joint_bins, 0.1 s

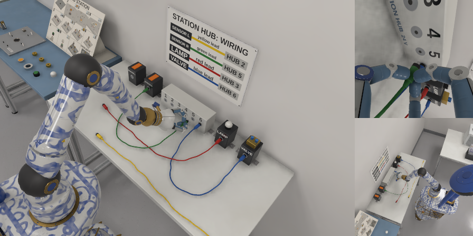R joints -8 35 -7 122 31 -36 20, 640 -65 60, 79 -31 -52, 24 -64 73, 8, tips 0 -15 133, 7 4 130, -10 8 133. Torso joints 537. Base. Camera -17 -563 970, 53 43 -73, 68 -73 6

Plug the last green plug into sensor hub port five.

129 130 128 126 127 128 128 0 128 128 128 129 128 129 127 128 130 128 128 128 128
